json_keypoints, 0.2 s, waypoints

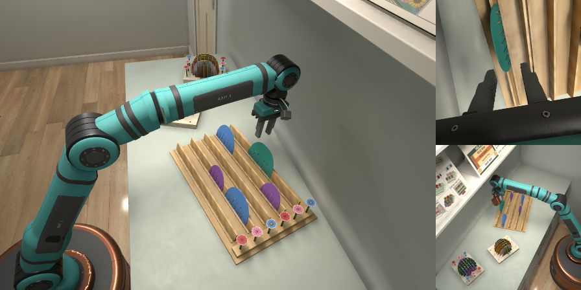R 860 260 160, -11 -5 -99, -89 -44 12, 35. Base. Camera 636 -415 792, 7 70 -71, 100 -8 2
{"arm": {"points": [873.2, 266.3, 279.4, 884.6, 272.4, 157.0, 835.9, 248.5, 163.5]}, "base": [0.0, 0.0, 0.000]}

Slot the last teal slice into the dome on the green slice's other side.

{"arm": {"points": [884.3, 250.7, 257.6, 895.4, 256.5, 135.1, 846.1, 233.9, 141.8]}}
